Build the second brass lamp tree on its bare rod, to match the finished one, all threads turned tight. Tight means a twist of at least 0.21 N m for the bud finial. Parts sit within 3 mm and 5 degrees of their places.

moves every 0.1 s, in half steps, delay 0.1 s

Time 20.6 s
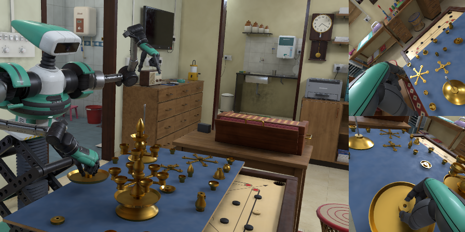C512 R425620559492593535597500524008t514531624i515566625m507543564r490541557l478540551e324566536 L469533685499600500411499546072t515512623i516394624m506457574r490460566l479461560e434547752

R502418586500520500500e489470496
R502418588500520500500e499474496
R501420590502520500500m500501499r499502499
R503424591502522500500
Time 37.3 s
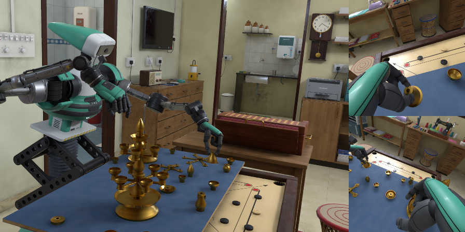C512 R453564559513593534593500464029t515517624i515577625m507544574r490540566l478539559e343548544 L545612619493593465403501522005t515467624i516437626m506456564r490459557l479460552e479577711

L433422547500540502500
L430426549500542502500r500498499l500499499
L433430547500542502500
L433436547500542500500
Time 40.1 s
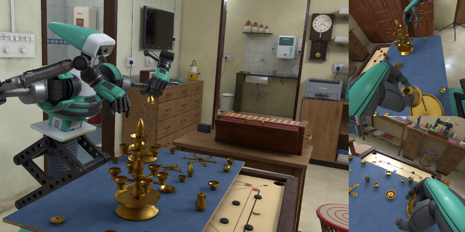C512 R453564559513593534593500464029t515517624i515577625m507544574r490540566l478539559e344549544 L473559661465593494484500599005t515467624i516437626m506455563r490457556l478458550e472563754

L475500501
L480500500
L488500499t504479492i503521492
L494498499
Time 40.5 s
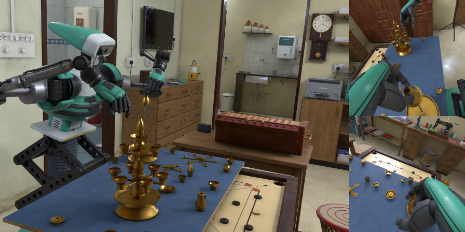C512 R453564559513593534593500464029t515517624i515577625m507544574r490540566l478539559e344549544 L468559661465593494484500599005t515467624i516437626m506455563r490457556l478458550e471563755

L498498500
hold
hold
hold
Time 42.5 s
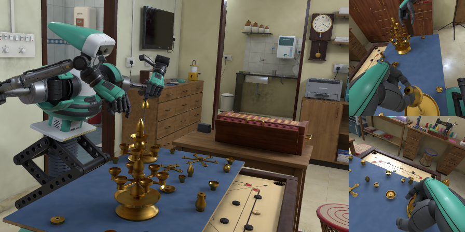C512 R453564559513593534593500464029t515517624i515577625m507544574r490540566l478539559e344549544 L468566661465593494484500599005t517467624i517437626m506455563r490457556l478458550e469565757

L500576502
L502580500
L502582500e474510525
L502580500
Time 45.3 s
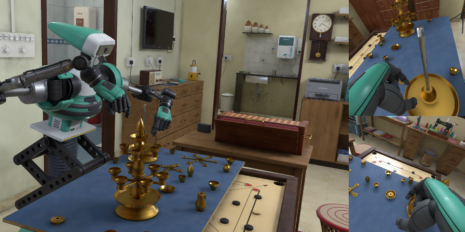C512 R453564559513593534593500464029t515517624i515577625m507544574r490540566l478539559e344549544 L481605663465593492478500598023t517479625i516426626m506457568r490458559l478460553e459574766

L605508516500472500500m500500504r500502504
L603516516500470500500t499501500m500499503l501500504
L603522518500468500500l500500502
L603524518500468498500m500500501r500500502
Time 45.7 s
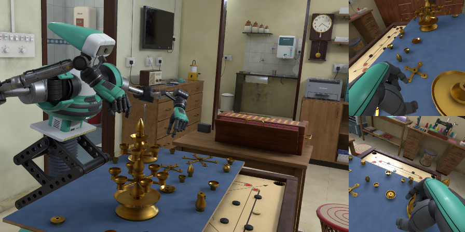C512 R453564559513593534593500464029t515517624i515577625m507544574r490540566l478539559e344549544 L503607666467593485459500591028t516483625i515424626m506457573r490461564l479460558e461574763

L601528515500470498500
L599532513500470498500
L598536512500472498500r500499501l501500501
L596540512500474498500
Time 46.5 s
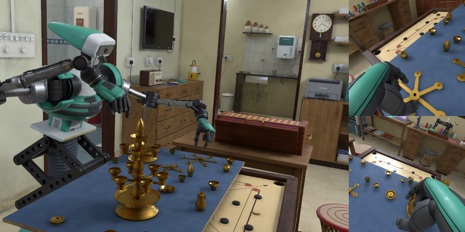C512 R453564559513593534593500464029t515517624i515577625m507544574r490540566l478539559e344549544 L539621670473593475431500572028t515483625i515424626m506457574r490460566l479460560e468580751

L507524497
L500510498
hold
hold
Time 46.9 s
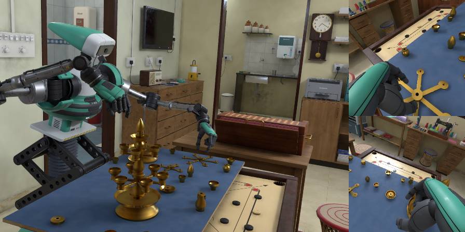C512 R453564559513593534593500464029t515517624i515577625m507544574r490540566l478539559e344549544 L541625670474593475430500572028t515483625i515424626m506457574r490460566l479460560e469581748

L493518494500498500500t500497499i500504499
L486536491t500490498i500510498m500500499r500500499l500500499
L484542488500498500500t500497499i500503499m500500501r499500500
L490534492500496500500t500492499i500507499m500500499r500500498l500500498
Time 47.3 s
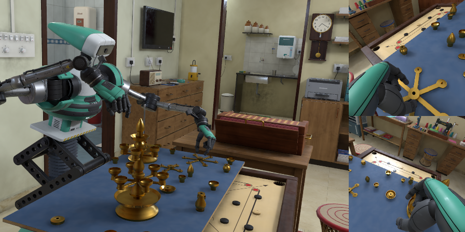C512 R453564559513593534593500464029t515517624i515577625m507544574r490540566l478539559e344549544 L539630668474593475429500571020t515478624i515430625m506457573r490460566l479460559e468583749

L491528494t500502501i500499501m500500501r500500501l500501500
L495522497t500499501i500502501r500500501
Lt500498501i500497501r500500501
L500504500
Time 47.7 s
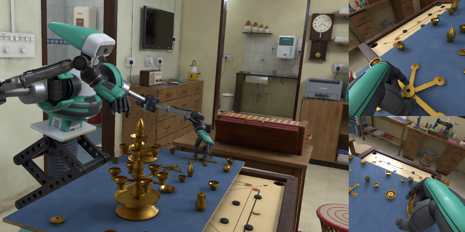C512 R453564559513593534593500464029t515517624i515577625m507544574r490540566l478539559e344549544 L538635667475593474428500570019t515477624i515430625m506457574r490460566l479461559e467585748

Lt500495500
L498502500t500495500
Lt500495500
L500504498t500494500
Lt500494500
Lt500493499
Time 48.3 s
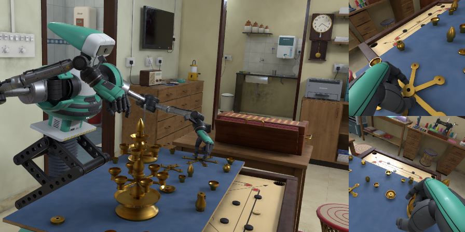C512 R452564559513593534593500464029t515517624i515577625m507544574r490540566l478539559e344549544 L538635668475593474428500570016t516473625i515428626m506457574r490460566l479461559e467585748

Lt499491499
Lt499490499
hold
Lt500494498i500502499
Lt501484495i501513497m500500498r500500498l500499499
Lt502473489i503523493m500500497r500500497l501499498
Lt503465485i504529490m500500497l501500497
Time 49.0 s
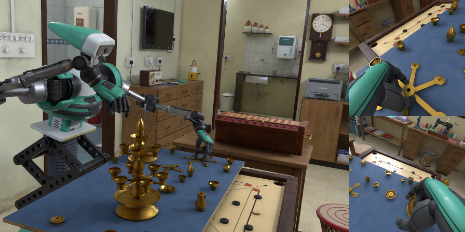C512 R452564559513593534593500464029t515517624i515577625m507544574r490540566l478539559e344549544 L538635668475593474428500570011t515470625i515431625m506457573r490460565l479461559e467585748

Lm500500497r500500497l501500497
Lm500500497r500500497
Lm500500497r500500497l500500498
Lm500500497r500500497l500500498
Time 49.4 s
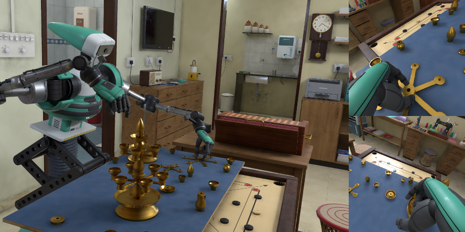C512 R452564559513593534593500464029t515517624i515577625m507544574r490540566l478539559e344549544 L538635668475593474428500570010t515469625i515432625m507457569r490460562l479461555e467585748

L498498498
L499486496m500500497r500499497l500499498
L495470495
L491454494i505528489m500500497l500499498
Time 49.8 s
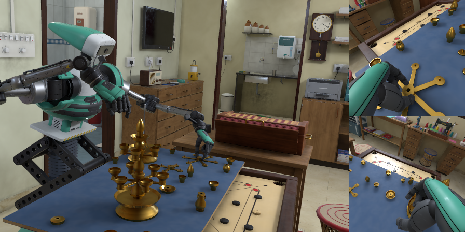C512 R453564559513593534593500464029t515517624i515577625m507544574r490540566l478539559e344549544 L537634667474593475428499570009t514468625i515432625m507457566r490460558l479460553e467585748

L483436492500504498500
L475422484500508500500t506468486m500499498r500499499l500499499
L464412476500512500500
L455408472500516500500e510470508
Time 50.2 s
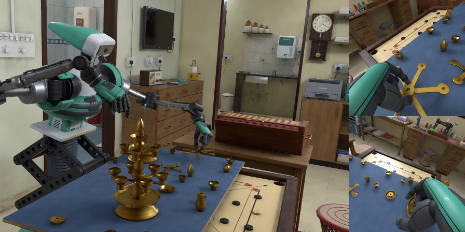C512 R453564559513593534593500464029t515517624i515577625m507544574r490540566l478539559e344549544 L533622665474593475431500572008t510467624i520432625m507456563r490459557l478459551e468582751

L447402468500518500500t511469487i500529488m500499499r499499499
L442400465500520502500
L440404463500522502500
L439406460498524500500
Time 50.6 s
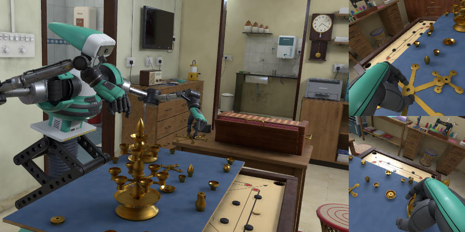C512 R453564559513593534593500464029t515517624i515577625m507544574r490540566l478539559e344549544 L523603658471593479440500580010t516468625i515432625m507455562r490458556l478459551e470576751

L439408460498524500500
L436408462500524500500
L434408466500524502500
L431408467500524502500t502468486i505528489r500499499e520470472
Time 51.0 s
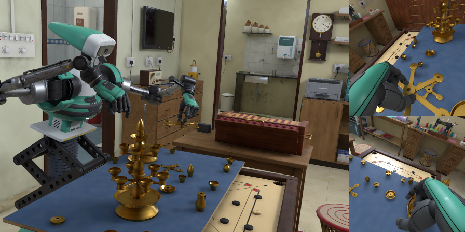C512 R453564559513593534593500464029t515517624i515577625m507544574r490540566l478539559e344549544 L510585650469594484455500589010t518468625i515432625m507455562r490458556l478459551e474573747

L428412474500522500500
L424414482500522500500
L420426501500520502500
L418442528500518502500
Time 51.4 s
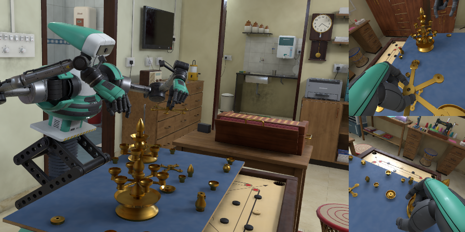C512 R453564559513593534593500464029t515517624i515577625m507544574r490540566l478539559e344549544 L495568646466593489469500595010t517468625i515432625m507455562r490457556l478459551e477567742

L422466549500516500500
L428488558500514500500
L442506553500510502500t501469486i505529489
L453514537
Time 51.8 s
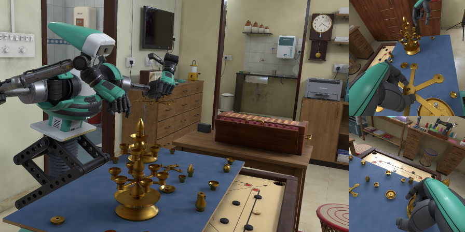C512 R453564559513593534593500464029t515517624i515577625m507544574r490540566l478539559e344549544 L480562655466594492479501598010t517468625i515432625m507455562r490457556l478459551e475565748

L469514520502502502500
L486506509
L497500503
hold
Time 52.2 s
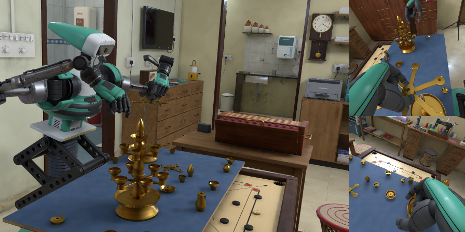C512 R453564559513593534593500464029t515517624i515577625m507544574r490540566l478539559e344549544 L474564659465593493481500598010t514468625i515432625m507455562r490457556l478459551e471566754

hold
hold
L487496503
L476496507498498498500e490492520
L469498510497496497500e484490529
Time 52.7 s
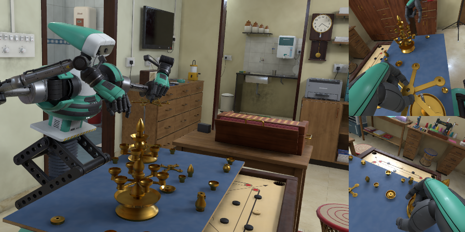C512 R453564559513593534593500464029t515517624i515577625m507544574r490540566l478539559e344549544 L474565659464593493481500598010t514468625i515432625m507455562r490457556l478459551e471566754

L471500510498496498500
L478502508498496500500
L487502505
L493502503
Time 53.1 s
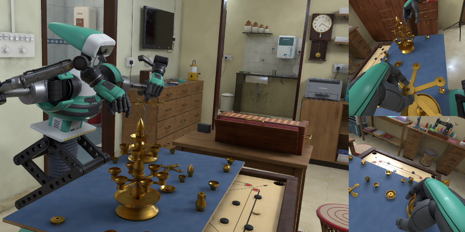C512 R453564559513593534593500464029t515517624i515577625m507544574r490540566l478539559e344549544 L468565661466594491478501598010t514468625i515432625m507455562r490457556l478459551e468565759

Lt506469487
hold
hold
L500496502
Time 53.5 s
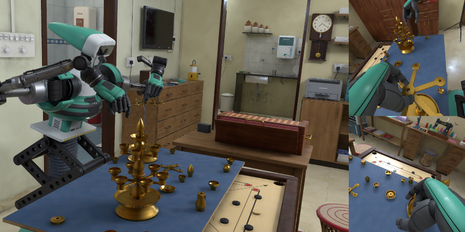C512 R453564559513593534593500464029t515517624i515577625m507544574r490540566l478539559e344549544 L467566661466594491478502597010t515468625i515432625m507455562r490457556l478459551e467565760

hold
L499500504
L500504502
L500508502
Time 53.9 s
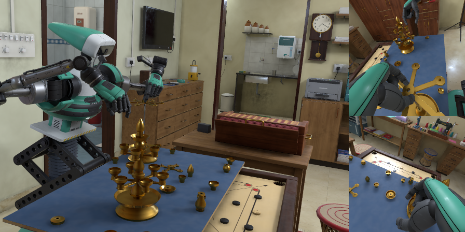C512 R453564559513593534593500464029t515517624i515577625m507544574r490540566l478539559e344549544 L467566661466594491478502597010t515468625i515432625m507455562r490457556l478459551e467565761

L500508500
L500506500500500498500
hold
hold
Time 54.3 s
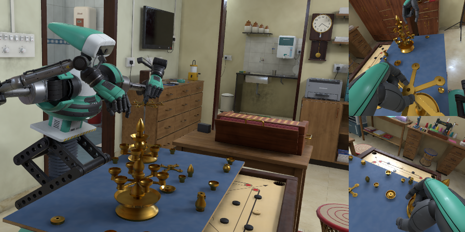C512 R453564559513593534593500464029t515517624i515577625m507544574r490540566l478539559e344549544 L467568661466594491478502597010t515468625i515432625m507455562r490457556l478459551e466565762

hold
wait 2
L498496502
hold
hold
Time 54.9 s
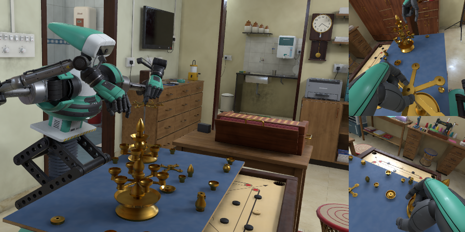C512 R453564559513593534593500464029t515517624i515577625m507544574r490540566l478539559e344549544 L467568661467594491478502597010t515468625i515431625m507455562r490457556l478459551e466565762

L498518502
L498542502
L500562502
L500570502
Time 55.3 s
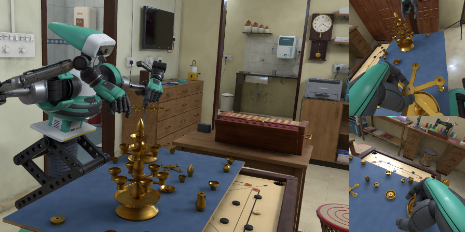C512 R453564559513593534593500464029t515517624i515577625m507544574r490540566l478539559e344549544 L467574661467594491478502597010t515468625i515431625m507455562r490457556l478459551e464566763

L498576502
L500580502
L500580502
L500578502
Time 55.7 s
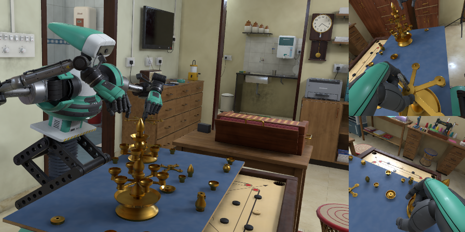C512 R453564559513593534593500464029t515517624i515577625m507544574r490540566l478539559e344549544 L467589661467594491478502597010t515468625i515431625m507455562r490457556l478459551e460569767

L500570502t503470487i505530488
L500562502
L500548502
L500538502
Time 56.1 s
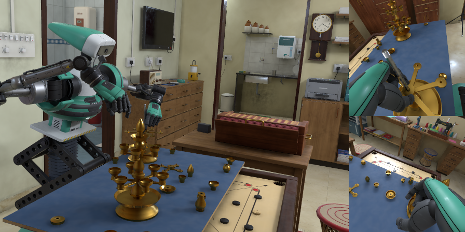C512 R453564559513593534593500464029t515517624i515577625m507544574r490540566l478539559e344549544 L467603661466594491478502598010t513467624i517431625m507455562r490457556l478459551e456571769

L500526502t507470488
L500518502
L500510500
hold
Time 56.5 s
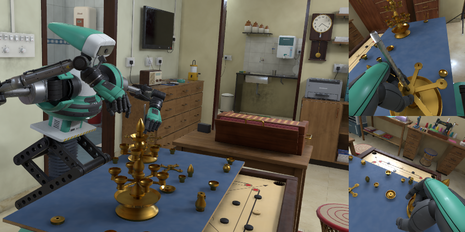C512 R453564559513593534593500464029t515517624i515577625m507544574r490540566l478539559e344549544 L467609661467594491478502597009t513467625i517431625m507455562r490457556l478459551e455573770

hold
R500500473t500497500i500503500 Lt505477491i502523492
R498502442t500494500i500506500 Lt501492498i500508498
R496504413500496500500 L500498502t500501500i500499500
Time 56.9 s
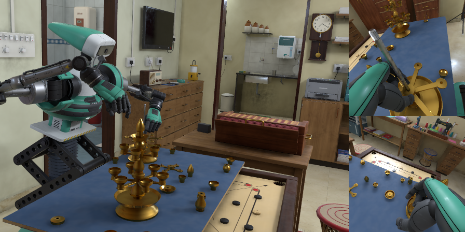C512 R453564556513593534593500464030t515515624i515578625m507544574r490540566l478539559e344549544 L467609661467594491478502597010t514468625i517431625m507455562r490457556l478459551e455573770

R494508401500490500500 L502492502t500502500
R490514394498486500500 L509474506t500502500i501499500
R486522393498486500500 L521452515500496500500t500501500i500501500e500474508
R479530395498484500500 L535432528500486500500t500504500i500497500m500500501r500500501l500500501e492456519
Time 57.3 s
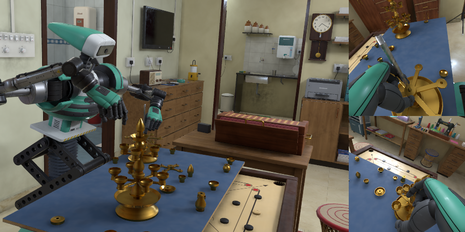C512 R451567536510593535596500471037t515511624i515583625m507544574r490540566l478539559e345550544 L468606662467594491478502597013t514470625i517429625m507455562r490457556l478459551e455572770

R474538399500482500500 L543418538500474502500t501513500i499491500m500501505r500501504
R469548406500482500500 L546416544500466502500t501513500i499491500m500502507l501502505
R463556413498482500500 L547420547500464502500i499495500m500502508r500502507l500501503
R457566421498480500500 L545426546500462502500i499500500m500500506r500500504l501503504
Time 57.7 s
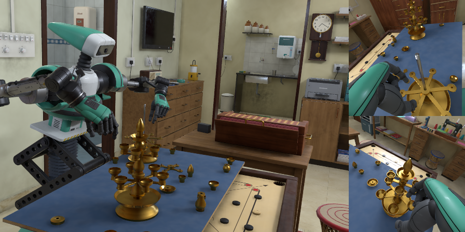C512 R445575516506593536599500483037t515511624i515583625m507544574r490540566l478539559e348550542 L477590670469594484460502591028t514481625i516421625m507457568r490458559l478460554e452562775

R453572431498480500500 L544428544500462502500i499503500m500500505r500500503l501502503
R449580442498480500500 L540432543502460500500r500500502l501501503
R445582452498480500500 L540434543502462500500i500501500r500501503
R444586455500482500500 L540436545500462502500r500500502
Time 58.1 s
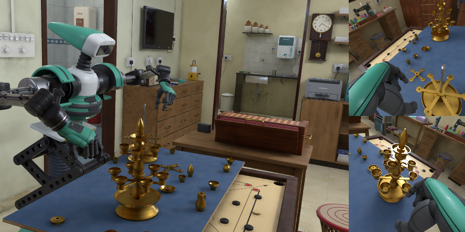C512 R435591503501593536600500497037t515511624i515583625m507544574r490540566l478539559e351551541 L486575678474594477436501577029t514484625i515423625m507457574r490459564l479462558e444551780

R445588460500482500500 L541436546500462502500r500500501l500499501
R448590465500484500500 L543434546500460502500r500500501
R449590469498484500500 L545432548502462500500l500500501
R456586474498488500500 L548426553502462500500
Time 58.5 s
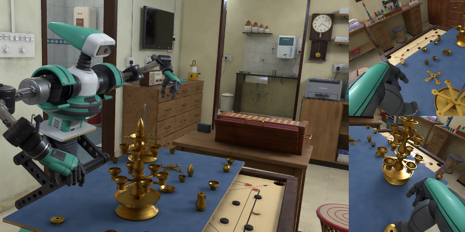C512 R424609495497593536600500509037t515511624i515583625m507544574r490540566l478539559e355554540 L495562687480593470418501557029t514484625i515423625m507457574r490459566l479461559e439546782

R464578484500490500500 L550424555502464500500
R477562495 L546430553500474500500
R485548501 L540444543500484500500
R493526503 L525466526
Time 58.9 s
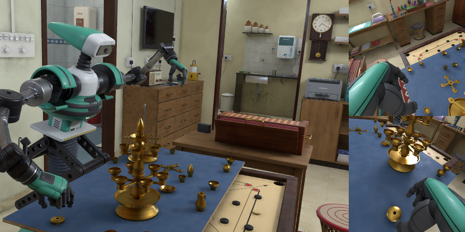C512 R417623492495593536599499515037t515511624i515583625m507544574r490540566l478539559e361559539 L505548698487593466407501538029t514484625i515423625m507457574r490459566l478461559e444549781

L508486510502498500500
hold
R498498500 L498502500
hold
